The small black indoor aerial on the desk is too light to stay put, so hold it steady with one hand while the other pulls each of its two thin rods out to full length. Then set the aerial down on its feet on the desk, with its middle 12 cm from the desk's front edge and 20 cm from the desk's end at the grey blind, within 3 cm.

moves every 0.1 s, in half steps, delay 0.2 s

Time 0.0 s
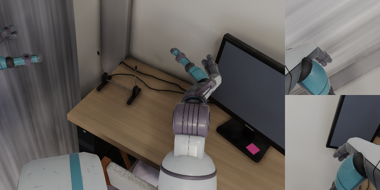C545 R551633427467485593584541536119t521486652i530630654m506630655e539715289 L429623414575493566566503425119t521513652i530370654m506370654e355712298

hold
R499500503499498498500t500503501i500497501m500496500 L504512505502500504500t500497501i500503501m500504500
R497502503498498496500t500507501i500493501m500493500 L508532512505498511500t500493501i500507501m500507500
R497504508497496493500t500510501i500490501m500490500 L515558524509496520500t500490501i500510501m500510500
R492506512496492491500t500511500i500489500m500489500 L521580532512494527500t500489500i500511500m500511500
R490506518492488488500t500510500i500490500m500489500 L527592536514494531500t500490500i500510500m500511500
R488508521492486486500t500510500i500490500m500489500 L530596537515494533500t500489500i500510500m500511500
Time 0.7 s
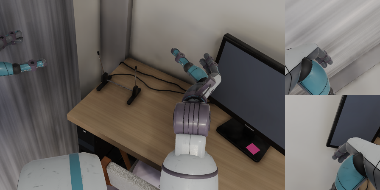C545 R550633429464488593585538538102t522497653i530619655m506620654e543713289 L432633418574499568567516428102t522503653i530381655m506380654e355714294

R487510524491486484500t500511500i500490500m500489500 L528590538516494535500t500489500i500510500m500511500
R485512524490486483500t500511500i500489500m500489500 L528590538516492535500t500489500i500511500m500511500
R485510524492486482500t500512500i500489500m500489500 L528584538513492534500t500489500i500511500m500511500
R485510524492484482500t500511500i500489500m500489500 L530584537511492534500t500489500i500511500m500511500
R483512525491484484500t500510500i500489500m500489500 L530578537511490534500t500490500i500511500m500511500
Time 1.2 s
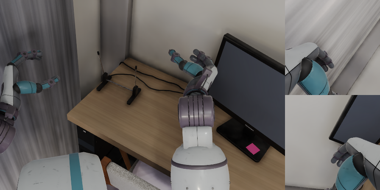C545 R545636435452501588584529545069t521513653i530602655m506603655e556706289 L439657428567511573562545436069t522487653i530398655m506397654e364719287

R481512526491484484500t500509500i500495500m500494500 L529576535511490534500t500492500i500505500m500505500
R482512528490486483500t500507500i500495500m500495500 L531572534511490534500t500498500i500504500m500504500
R480510529492486482500t500502500i500496500m500496500 L529566535510490533500t500498500m500502500
R480512529491486484500t500502500 L530562533509490533500i500504500
R482512528491486484500t500503499i500496499 L529556531508490532500t501488498i500509498m500505499
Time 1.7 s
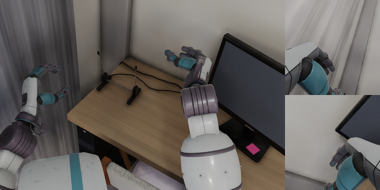C545 R540640441443515581582521554047t521525653i530592655m506592655e566698292 L445675437557522579551567445050t522477653i530408655m506407654e377721284

R479512527491486484500t501513498i500491498m500496499 L527552530508490532500t500498500i500500499m500501500
R479512527493486484500t500499500i500500499m500499500 L528548529505490531500i500497500
R478512530493486484500t500498501i500503501m500501500 L531546530504488533500i500495501
R477512532491486484500 L532544532505488535500m500499500
R474514534491486484500m500501500 L533544534505488535500m500499500
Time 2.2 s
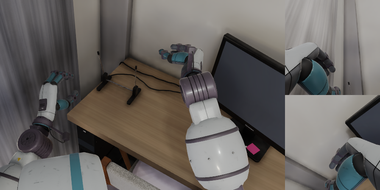C545 R534644448436530571577513563039t522528653i530587654m506588654e578686300 L452690446540531586532583455044t522474653i530409654m506410654e406721282

R472516535490486483500 L526538534505486535500
R470516535492486482500 L532530532505486535500
R474514536490486483500 L536524532503486536500
R474514536491486484500 L536518532500488535500
R472514535491486484500 L535510530498488534500
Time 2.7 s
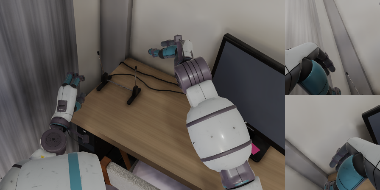C545 R527648456434544561571508570042t521527653i530589655m506589654e584677308 L459699454520536591512591461046t522475653i530409655m506409654e403719290

R473516532493486485500 L532506527496488530500
R476512530494488487500 L531500525497490528500
R479512527494490487500 L528494523495492524500
R480510524493492490500 L526488519494494520500
R480510520494492492500 L524484515492494517500
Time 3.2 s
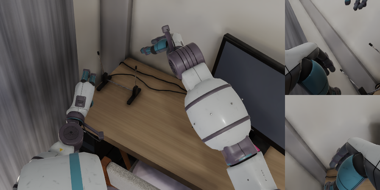C545 R521652464434556550563505578042t521527653i530589655m506589654e589665319 L467701461500541591491591460046t522475653i530409655m506409654e416715296

R484508518497492493500 L522486514492494517500
R485506516497494493500 L519486513493496514500
R488506517497494493500 L515486513492498510500
R487508515498494495500 L510486513491500509500
R487506515498494495500 L511482510491502509500
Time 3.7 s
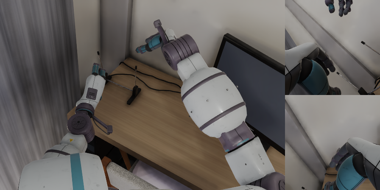C545 R517655469436563543558503581042t521527653i530589655m506589654e589660327 L472698465490546588480586453046t522475653i530409655m506409654e434709297

R489506514498496495500 L515484509491502509500
R487506515498496495500 L516482510490502507500
R485508516497494493500 L515484513487502506500
R484508518497494493500 L512488512486504504500
R485508520497494493500 L511490510486506502500
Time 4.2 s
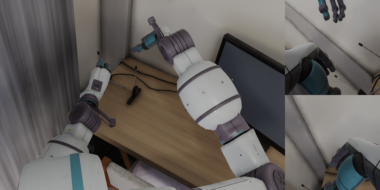C545 R514657472437567539555503584042t521527653i530589655m506589654e587659333 L475694468487552584474580446046t522475653i530409655m506409654e433707303

R482510519497494493500 L511492510485508500500
R481508522496492491500 L511492510482510499500
R480510524494492492500 L509496511481512497500
R477512526493492490500 L509502511482512495500
R473514528495492489500 L508506512481514493500
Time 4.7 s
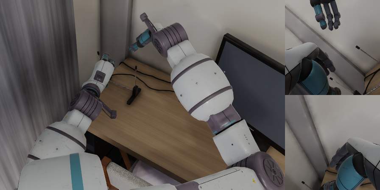C545 R509660478441574531549502587042t521527653i530589655m506589654e582659342 L479692471492565576469571437046t522475653i530409655m506409654e421705315

R474514529495490489500 L508512512481514491500
R473514532495490489500 L505516511479516492500
R471516533494490487500 L505524511480516489500
R473514532494490487500 L504528514479516488500
R474514529495492489500 L503534512480516485500
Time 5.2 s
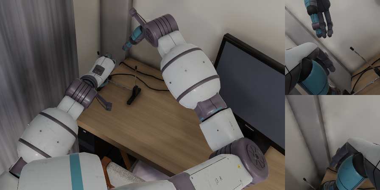C545 R503664484445580524542502591042t521527653i530589655m506589654e575659351 L481695473504575566465563430046t522475653i530409655m506409654e413702324

R478510525496492491500 L501532513480516485500
R480512520497494493500 L500534511483514486500
R486506517498496495500 L500528511486512489500
R489506509498496496500 L502524505490510492500
hold
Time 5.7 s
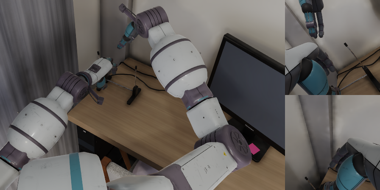C545 R497667491451586516536503593042t521527653i530589655m506589654e566659361 L483705475522584550462554425046t522475653i530409655m506409654e401697334

R500500500
hold
Lt500499500
R496504502 L505506506t500496500i500504500m500504500
R493508503 L516516515t500495500i500505500m500505500
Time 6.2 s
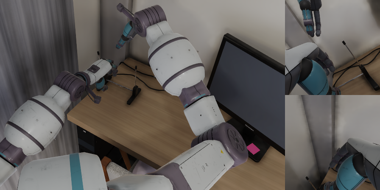C545 R497667492452586515535503594042t521527653i530589655m506589654e565659362 L484706475525584547461554425046t522475653i530409655m506409654e399695336

R483514506 L529530526t500495500i500505500m500505500
R475518509 L541544537t500496500i500505500m500505500
R466526513500502500500 L542552540t500496500i500505500m500505500
R462530517 L532552538t500496500i500505500m500505500
R457534517 L520546530t500496500i500505500m500505500
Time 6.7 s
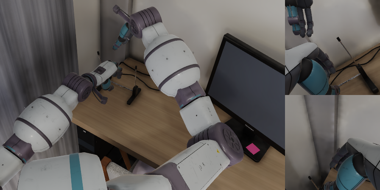C545 R493671493452586515535503594042t521527653i530589655m506589654e563661363 L490713481525585547461553425033t522469653i530415655m506415654e404692339

R455532516 L513538523t500496500i500505500m500505500
R458532514 L508530514t499496500i500505500m500505500
R464528512 L507518510t499496500i500505500m500505500
R473522508 L503510507t500495500i500505500m500505500
R481514506 Lt500495500i500506500m500505500
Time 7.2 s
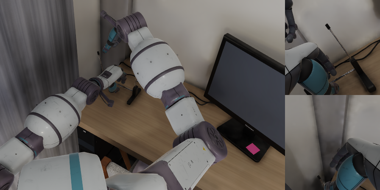C545 R481679498452586515536503593042t521527653i530589655m506589654e553666368 L495723488525584547461554425018t521462653i530424655m506424654e413683345

R489508505 Lt500495500i500506500m500505500
Lt500495500i500506500m500505500
Lt500495500i500506500m500505500
Lt500495500i500504500m500505500
Lt500499499m500501499
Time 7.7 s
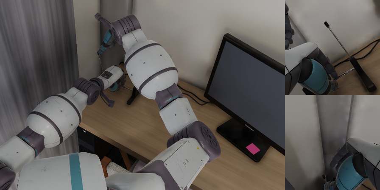C545 R479682499452586515536503593042t521527653i530589655m506589654e550667368 L495724489525584547461554425005t522456653i530431655m506430655e413683346

Lt500494498i500505498m500501499
Lt501488496i500508496m500503498
L500504500t501485495i500510496m500504498
hold
Li499510496m500505498
hold
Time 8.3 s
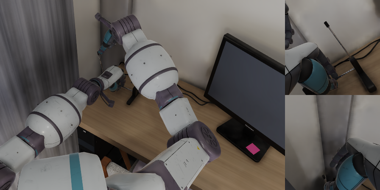C545 R479681498452586516536503593042t521527653i530589655m506589654e550667368 L495724488525584548461554425001t521453653i530433655m506432654e413683346

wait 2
L500502500t501492498i500506498m500503499
Lt500499500i500501500m500501500
Lt500501500i500499500m500499500
hold
Lt500501500i500499500m500499500
Li500499500m500499500
Lt500505500i500496500m500495500
Lt500506500i500492499m500493499
Lt500504500
Lt500501500i500497500m500498500
